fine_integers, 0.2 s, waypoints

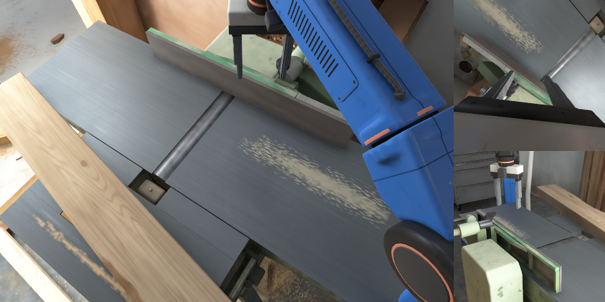R 926 -436 987, 0 0 -100, 86 51 0, 84. Camera 696 -12 1486, 32 -38 -87, -83 -56 -6
92611,-43620,98654,-15551,-27264,-22,8400

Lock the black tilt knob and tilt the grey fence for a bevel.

91767,-48039,98701,-17287,-26180,-33,8400
